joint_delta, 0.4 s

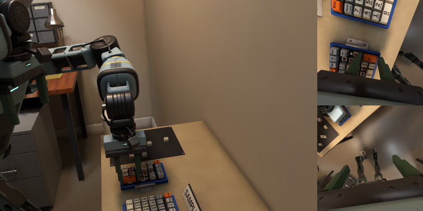R joints 151 32 -81 118 -56 99 -89, 351 -101 282, 0 0 -100, 0 -100 0, 110. L joints 131 9 -108 82 -78 69 3, 544 -13 41, 4 -9 -100, -92 -39 0, 41. Torso joints 347. Base. Camera 801 -652 546, -22 89 -40, 98 21 -6

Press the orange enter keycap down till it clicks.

R500499500500500500500500 L507474495467521551488500 B500500500
